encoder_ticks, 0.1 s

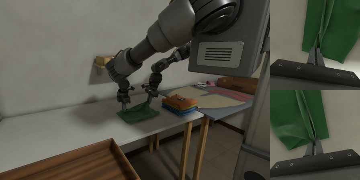R joints 70 22 -106 81 -51 -24 68, 559 -156 818, 23 8 -97, 95 -24 21, 6. L joints 59 5 -73 49 -62 -28 12, 611 56 817, 16 -17 -97, -95 24 -20, 4. Torso joints 849. Base. Camera -75 661 1234, 66 -69 -29, -72 -69 0
2841,2296,841,2969,1463,1780,2821,6,2714,2107,1215,2601,1345,1727,2187,4,849,0,0,2048

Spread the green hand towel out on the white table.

2828,2278,830,2901,1483,1807,2770,5,2709,2071,1201,2520,1392,1745,2148,1,849,0,0,2048
